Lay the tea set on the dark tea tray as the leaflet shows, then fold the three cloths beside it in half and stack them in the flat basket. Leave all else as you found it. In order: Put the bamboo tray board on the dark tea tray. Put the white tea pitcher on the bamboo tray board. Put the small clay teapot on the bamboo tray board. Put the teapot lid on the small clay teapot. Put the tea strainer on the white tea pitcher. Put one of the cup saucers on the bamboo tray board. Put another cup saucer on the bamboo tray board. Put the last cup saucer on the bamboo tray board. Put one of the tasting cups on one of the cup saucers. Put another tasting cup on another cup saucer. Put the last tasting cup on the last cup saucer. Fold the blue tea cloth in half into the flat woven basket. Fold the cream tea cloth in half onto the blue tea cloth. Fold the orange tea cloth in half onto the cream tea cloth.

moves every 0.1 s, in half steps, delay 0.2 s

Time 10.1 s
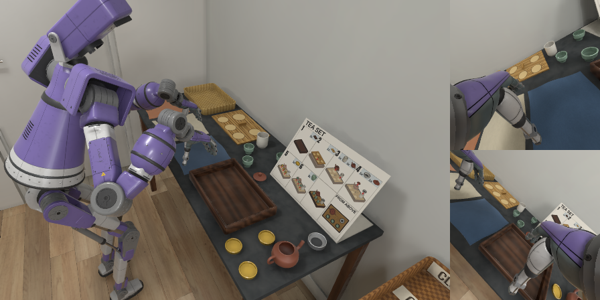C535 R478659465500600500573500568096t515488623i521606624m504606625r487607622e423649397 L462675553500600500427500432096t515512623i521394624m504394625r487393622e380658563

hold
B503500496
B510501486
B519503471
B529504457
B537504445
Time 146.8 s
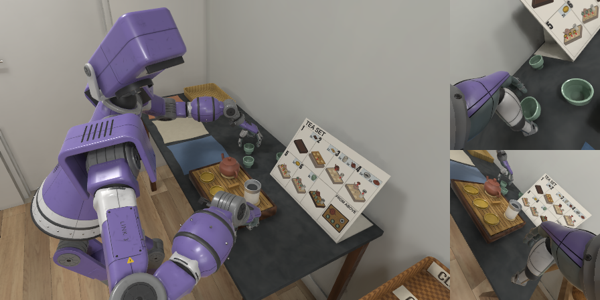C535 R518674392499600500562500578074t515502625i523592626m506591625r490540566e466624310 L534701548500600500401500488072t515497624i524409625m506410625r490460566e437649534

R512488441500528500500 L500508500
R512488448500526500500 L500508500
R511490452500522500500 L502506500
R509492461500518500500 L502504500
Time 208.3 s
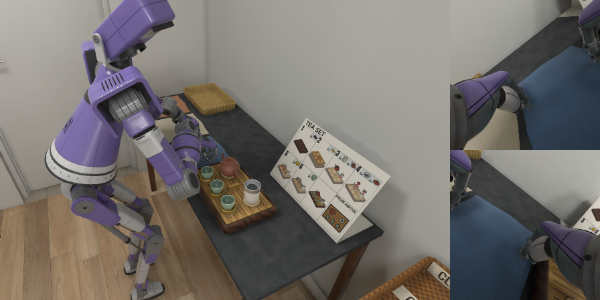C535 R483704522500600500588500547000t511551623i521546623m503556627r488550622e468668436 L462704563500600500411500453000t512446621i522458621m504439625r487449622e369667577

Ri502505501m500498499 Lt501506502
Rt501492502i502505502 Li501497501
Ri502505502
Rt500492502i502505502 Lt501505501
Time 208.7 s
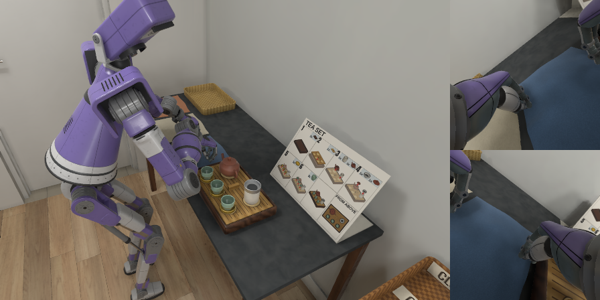C535 R483703522499600500588501547000t512551623i522547622m503556627r488551622e468668436 L462703563500600500411500453000t511448622i522454623m503438626r487449622e369667577

Rt500495501i502502501m500497499 Lm500501499
R500502500t500491502i502504502m500501500r499504501 Lt500509503i502495502m500498500r500496501
Rt499471506i503523506m499519504r499519504 L500502500t499529506i503476506m500482503r499481504
R500502500t496447502i502544504m498541502r499542503 Lt497549503i502456505m500466503r498458503
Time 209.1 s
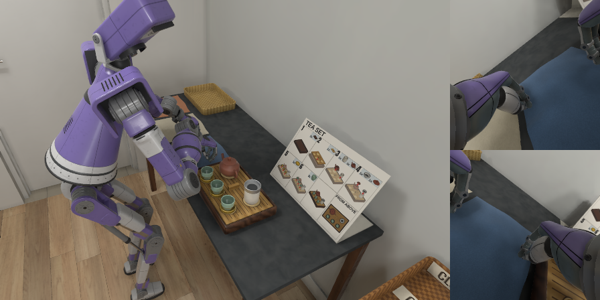C535 R483704522499600500588501547000t512550622i524548623m502555627r488552622e468668436 L462703563500600500411500453000t511450622i523453623m503439626r487448622e369667577

R500504500t501445497i502551500m500544500r500544500 L500502500t502555498i501451500m500462500r500456501
Rt502462495i501538496m502530497r501531498 L500504500i500462496r502469498
R500502500500500498500t504481496i497520496m503517496r501517497 Li497480496m500485497r502484497
R500502500i496507498r501510497 L500504498t502507498r501490497
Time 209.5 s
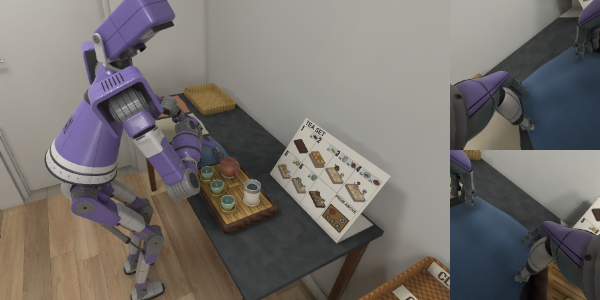C535 R483704522499600500588501547082t511499625i527595627m501596629r487593625e468668436 L462703563500600500411500453080t511500626i526407628m503403628r486407625e369667577

R500504500i496502499 Li497498499
Rt501500500 L500502500
R500502500i499500500 L500502500t501500500
R500502500i499500500 L500504500i499500500m501500499
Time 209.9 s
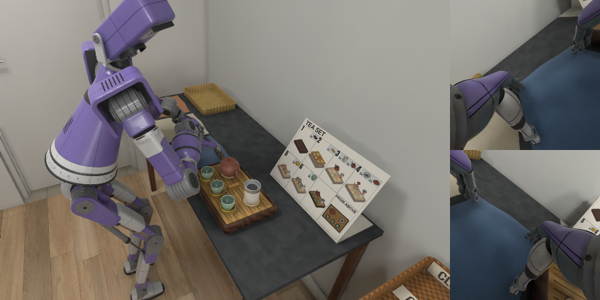C535 R483705522500600500588500547096t514487623i523606624m504607626r488606621e468668436 L462704563500600500411500453096t514513623i523394624m503394626r488393622e369667576

R500504500 L500504500t501500500
Rt501500500i499499500m500499499 L500504500i499500500
R500502500
R500502500 L500504500
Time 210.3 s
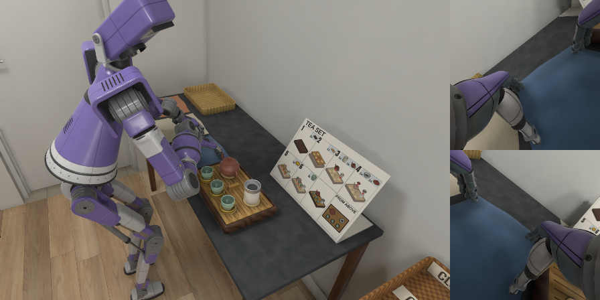C535 R483705522500600500588500547096t514488623i522606624m504607626r488607621e468669436 L462705563501600500411501453096t514512623i522394624m504394625r488393622e369667576

R500504500
L500504500
R500502500
R500502500500500498500 L500502498
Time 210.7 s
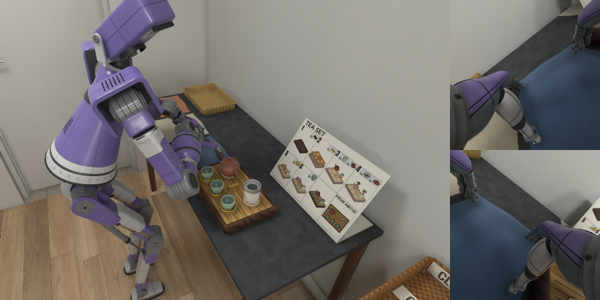C535 R483706522500600500588500547096t515488623i521606624m504606625r488607621e467669436 L462705563500600500411500453096t515513623i521394624m504394625r488393622e369667576

R500504500 L500504498
hold
R498502500 L500502500
R500502500 L500502500
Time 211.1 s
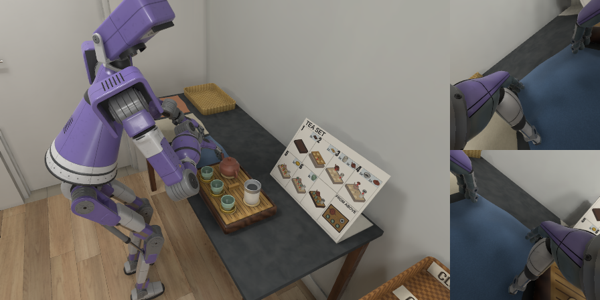C535 R483706522501600500588499547096t515488623i521606624m504606625r488607621e467669436 L462706563500600500412500453096t515513623i521394624m504394625r488393622e368667576

R500504500 L500504500
L500504500
R500502500
R500502500 L500502500
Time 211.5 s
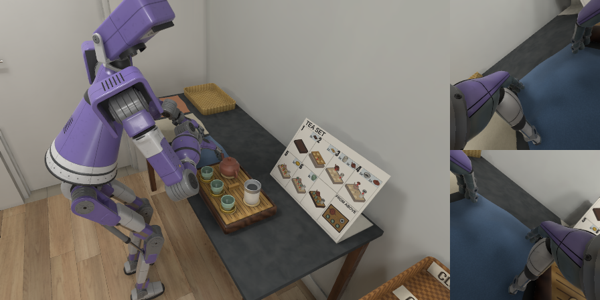C535 R483707522501600500588499547096t515488623i521606624m504606625r488607621e467669435 L462707563500600500411500453096t515513623i521394624m504394625r488393622e368667576

R500504500 L500504500
hold
R500502500501500498500 L500502500
R500502500 L500502500
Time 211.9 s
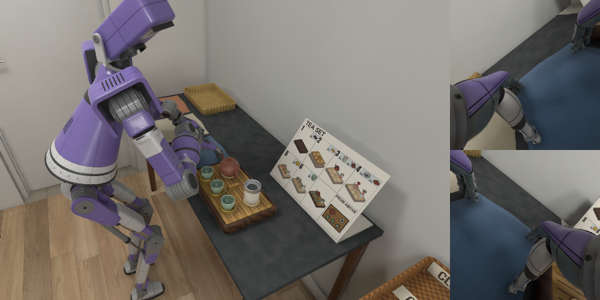C535 R483707522501600500588499547096t515488623i521606624m504606625r488607621e467669435 L462707563500600500411500453096t515513623i521394624m504394625r488393622e368667576

L498504500
R500502500
L500500500
hold
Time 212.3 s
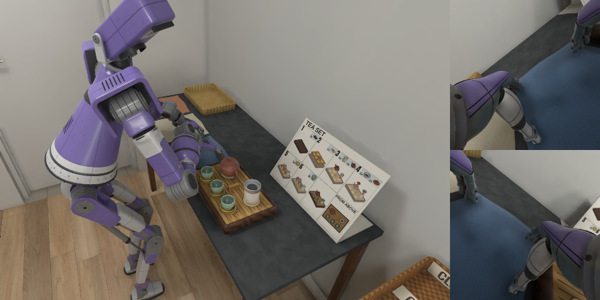C535 R483708522502600500588498547096t515488623i521606624m504606625r488607621e467669435 L461708563500600500411500453096t515513623i521394624m504394625r488393622e368667575

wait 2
L500500500500498498500
hold
L500500500500500500500
hold
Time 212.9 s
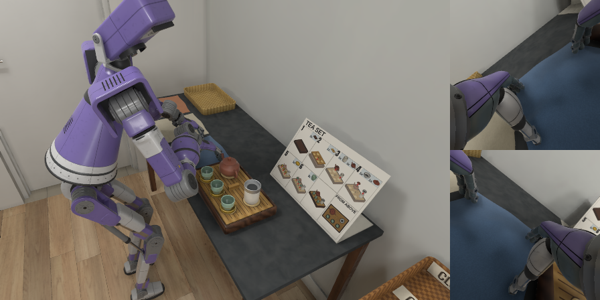C535 R483708522502600500588498547096t515488623i521606624m504606625r488607621e466669435 L462708563501600500412501453096t515513623i521394624m504394625r488393622e368667575

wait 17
L500502500
R500504500 L500504500501500498500
R500506500 L500506500
R500508500 L500508500
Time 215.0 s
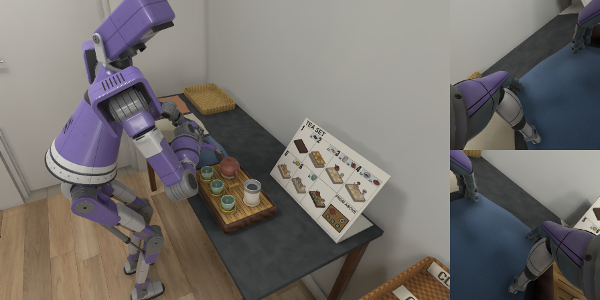C535 R483708522502600500588498547096t515488623i521606624m504606625r488607621e466669435 L462708563501600500412501453096t515513623i521394624m504394625r488393622e367667575

R500508500 L500510498
R500508500 L500508498
R500506500 L500506500
R500506500 L500508500
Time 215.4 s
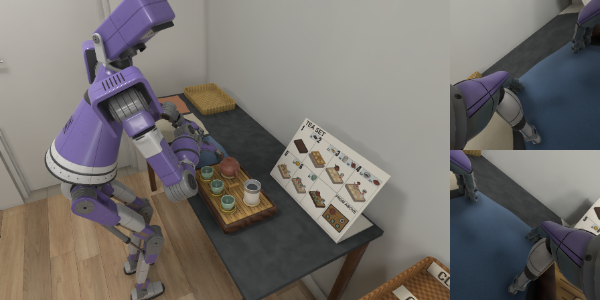C535 R483710522502600500588498547096t515488623i521606624m504606625r488607621e466669435 L462710562502600501412502453096t515513623i521394624m504394625r488393622e367668574

R500508500 L500508500
L500510500
hold
Rm501501500 L498508500t501498501m500499501
